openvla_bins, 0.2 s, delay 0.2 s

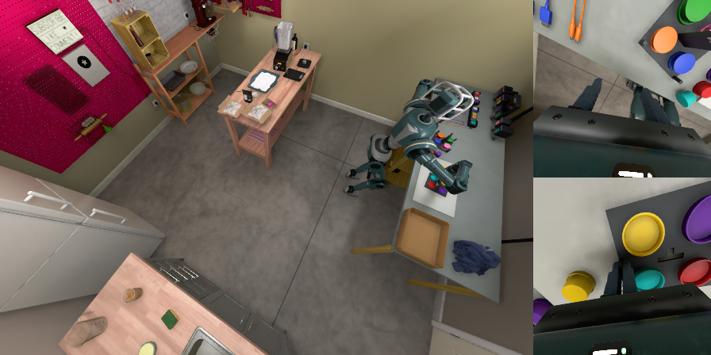R 1501 -7 1526, 5 42 91, -59 75 -31, 4. L 1590 -542 1633, 4 42 91, -24 88 -40, 69. Base. Camera 1476, -4 -42 -91

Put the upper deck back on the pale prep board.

128 127 127 128 128 128 49 128 128 128 128 128 128 160 128 128 128
